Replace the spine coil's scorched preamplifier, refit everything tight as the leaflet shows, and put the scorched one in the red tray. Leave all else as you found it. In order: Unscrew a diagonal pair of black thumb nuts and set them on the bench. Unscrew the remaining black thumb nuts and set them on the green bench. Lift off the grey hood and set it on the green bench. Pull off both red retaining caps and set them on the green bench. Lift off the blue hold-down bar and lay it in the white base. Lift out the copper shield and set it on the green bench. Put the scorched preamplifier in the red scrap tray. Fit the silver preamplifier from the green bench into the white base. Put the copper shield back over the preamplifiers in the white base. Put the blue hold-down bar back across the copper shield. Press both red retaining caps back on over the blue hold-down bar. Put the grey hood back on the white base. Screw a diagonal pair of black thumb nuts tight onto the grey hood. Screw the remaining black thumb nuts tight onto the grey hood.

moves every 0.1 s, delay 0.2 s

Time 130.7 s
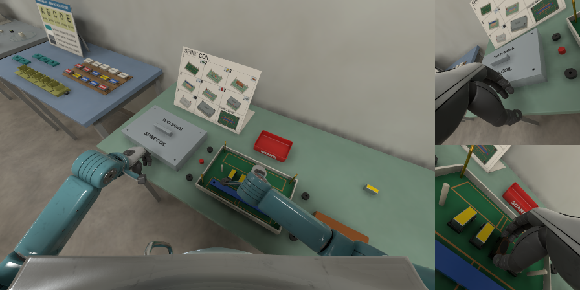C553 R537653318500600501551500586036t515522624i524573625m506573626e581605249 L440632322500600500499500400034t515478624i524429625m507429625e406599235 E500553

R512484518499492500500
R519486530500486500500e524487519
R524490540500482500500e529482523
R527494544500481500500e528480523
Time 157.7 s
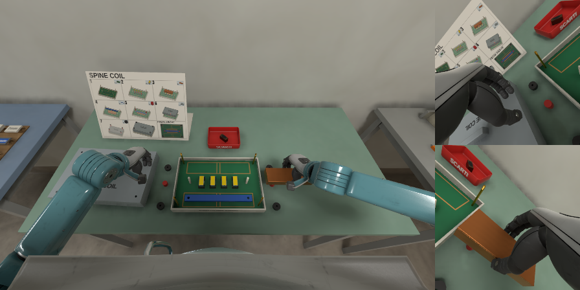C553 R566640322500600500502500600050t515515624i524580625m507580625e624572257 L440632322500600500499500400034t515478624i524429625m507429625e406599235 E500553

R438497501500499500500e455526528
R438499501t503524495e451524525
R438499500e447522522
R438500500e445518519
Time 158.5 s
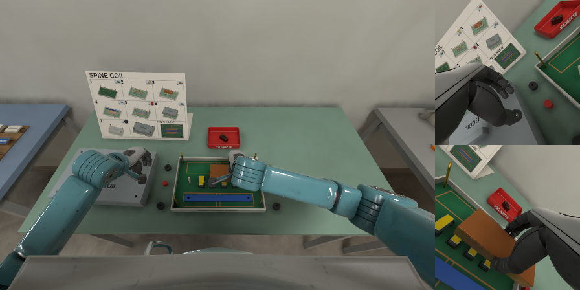C553 R514637322500600500501500600050t516515624i524580625m507580625e585591276 L440632322500600500499500400034t515478624i524429625m507429625e406599235 E500553

R492519499e492505496
R498511499
R500504500
hold
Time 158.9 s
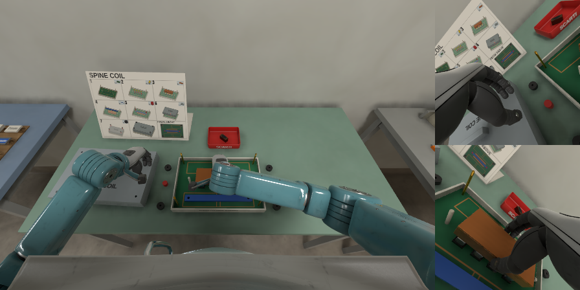C553 R504644322500600500501500600050t516515624i524580625m507580625e575594276 L440632322500600500499500400034t515478624i524429625m507429625e406599235 E500553

R501500500
hold
R501501500
R501504500500498500500
R501507500t500524495
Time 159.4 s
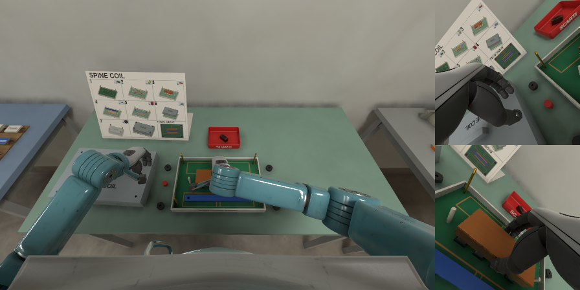C553 R504645322500600500501500600050t516515624i524580625m507580625e575594276 L440632322500600500499500400034t515478624i524429625m507429625e406599235 E500553

R501509500
R500509500
R500509500
R499508499
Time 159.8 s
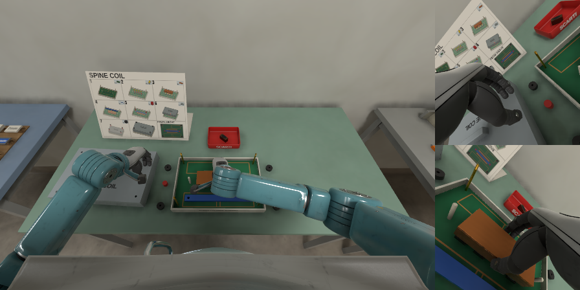C553 R504647322500600500499500600050t516515624i524580625m507580625e575594275 L440632322500600500499500400034t515478624i524429625m507429625e406599235 E500553

R500507499
R500506500
R500505500
R500503500
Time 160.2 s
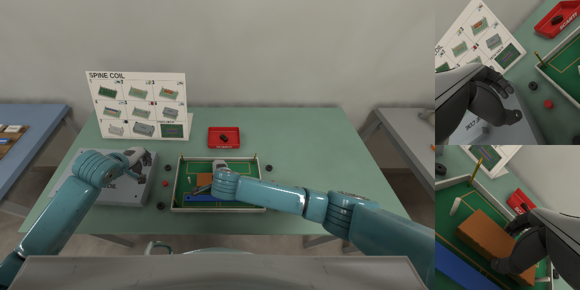C553 R504651322500600500499500600050t515515624i524580625m507580625e574595274 L440632322500600500499500400034t515478624i524429625m507429625e406599235 E500553

R500503500
R500503500499500500500
hold
hold
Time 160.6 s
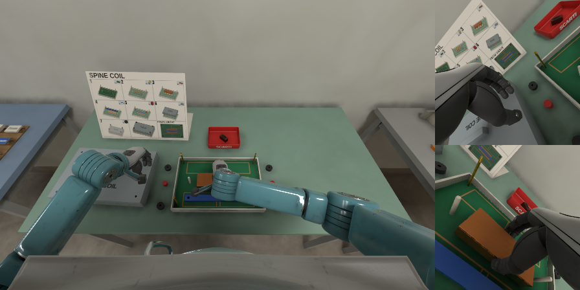C553 R504652322499600500499500600050t515515624i524580625m507580625e574596274 L440632322500600500499500400034t515478624i524429625m507429625e406599235 E500553

R500500500
R500497500
R499496500499500498500
R499497500499501497500
R499498500499501497500
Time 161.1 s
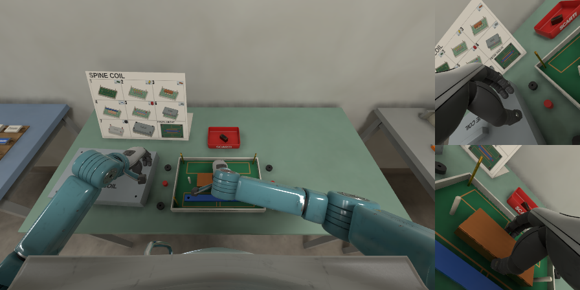C553 R504652322499600500499500600050t515515624i524580625m507580625e574595274 L440632322500600500499500400034t515478624i524429625m507429625e406599235 E500553

R499499500499501498500t503524495
hold
R500500500500500499500
R500502500
